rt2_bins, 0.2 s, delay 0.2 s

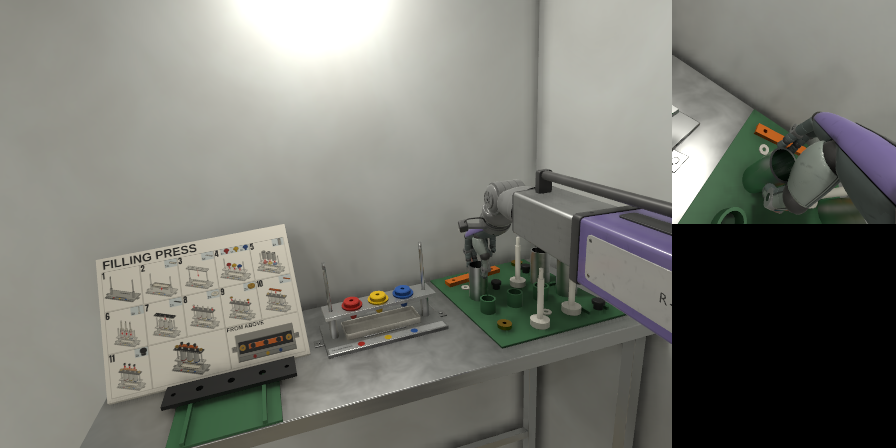R 791 -72 948, -1 0 -100, 100 -9 -1, 49, tips 15 15 122, 24 78 123, 6 80 123, -8 32 79, -18 32 71. Base. Camera 8 356 1366, 95 -12 -29, -16 -98 -14

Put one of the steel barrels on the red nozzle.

0 128 128 128 128 128 128 150 128 129 128 128 126 128 128 125 128 128 128 128 128 128 128 128 128 128
